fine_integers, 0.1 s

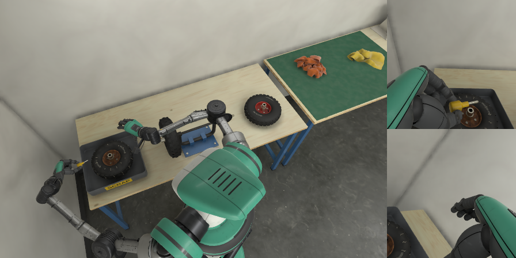R 598 -45 358, 50 5 -86, 86 10 50, 94, tips 15 -8 124, 21 102 125, 4 101 126, -12 102 122, -28 101 104. L 653 234 359, -6 -68 -73, -96 24 -14, 5, tips 15 -32 124, 16 -59 126, 6 -45 63, -10 -43 55, -22 -42 50. Base. Camera -133 260 1462, 36 -41 -84, -78 -63 -2
59801,-4518,35757,18197,20422,5446,9450,1544,-810,12431,2123,10153,12497,390,10127,12584,-1239,10190,12180,-2819,10127,10403,65307,23363,35910,15065,-20394,7562,501,1532,-3211,12401,1587,-5922,12572,643,-4502,6258,-989,-4327,5524,-2203,-4163,5036,0,0,0

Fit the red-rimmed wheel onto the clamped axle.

59710,-4639,35785,18197,20418,5468,9507,1529,-811,12438,2129,10155,12495,395,10142,12584,-1240,10173,12183,-2827,10132,10427,65224,23258,35986,15073,-20409,7558,0,1720,-4457,12022,1763,-4776,12180,639,-4507,6256,-1006,-4310,5537,-2150,-4162,5081,-1539,-3290,-180
